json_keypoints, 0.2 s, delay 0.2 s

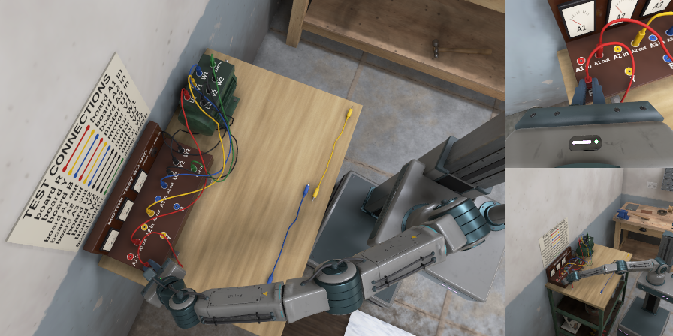R 547 -653 70, -10 -71 -69, -99 13 1, 11. Base. Camera 440 -411 1171, -25 -12 -96, -49 87 2
{"arm": {"points": [558.6, -567.8, 153.7, 562.5, -655.4, 70.3, 531.6, -651.5, 70.6]}, "base": [0.0, 0.0, 0.000]}

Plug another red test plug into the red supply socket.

{"arm": {"points": [558.2, -567.0, 152.5, 568.0, -655.4, 69.1, 525.2, -649.9, 69.5]}, "base": [0.0, -0.1, 0.000]}
